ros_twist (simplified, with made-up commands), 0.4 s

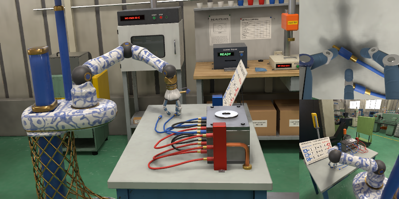R 559 64 866, 7 16 -99, -43 -89 -17, 48, tips 0 -32 147, 28 16 147, -28 16 147. Base. Camera 508 -2113 1525, -4 97 -26, 100 2 -6

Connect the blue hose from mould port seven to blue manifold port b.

twist: {linear: {x: 0.003, y: 0.000, z: -0.004}, angular: {x: 0.00, y: 0.00, z: 0.00}}
gripper: {position: 0.048}
thumb: {thumb_x: 0.000, thumb_y: 0.000, thumb_z: 0.000}
index: {index_x: 0.000, index_y: 0.000, index_z: 0.000}
middle: {middle_x: 0.000, middle_y: 0.000, middle_z: 0.000}
cmd_vel: {linear: {x: 0.000, y: 0.000}, angular: {z: 0.000}}
